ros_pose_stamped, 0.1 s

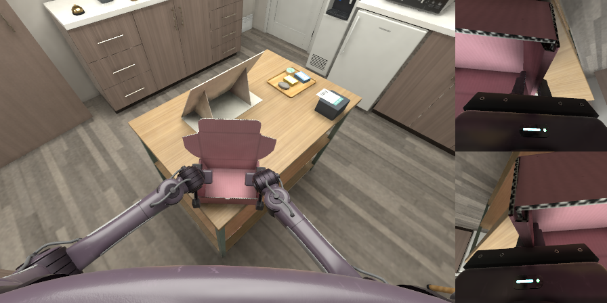R 521 -108 820, 52 -1 -85, 1 100 0, 9. L 519 120 843, 55 0 -83, 0 100 -1, 23. Base. Camera 123 3 1562, 58 2 -81, 3 -100 0
right_pose: {position: {x: 0.5208, y: -0.1084, z: 0.8204}, orientation: {x: 0.005, y: 0.963, z: -0.002, w: 0.271}}
right_gripper: {position: 0.0088}
left_pose: {position: {x: 0.5191, y: 0.1197, z: 0.8430}, orientation: {x: -0.002, y: 0.958, z: -0.003, w: 0.288}}
left_gripper: {position: 0.0229}
base: {forward: 0.0000, left: 0.0000, turn_left: 0.000}

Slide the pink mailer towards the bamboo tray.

right_pose: {position: {x: 0.5201, y: -0.1085, z: 0.8110}, orientation: {x: 0.003, y: 0.961, z: -0.002, w: 0.276}}
right_gripper: {position: 0.0000}
left_pose: {position: {x: 0.5198, y: 0.1267, z: 0.8355}, orientation: {x: -0.002, y: 0.959, z: -0.003, w: 0.283}}
left_gripper: {position: 0.0129}
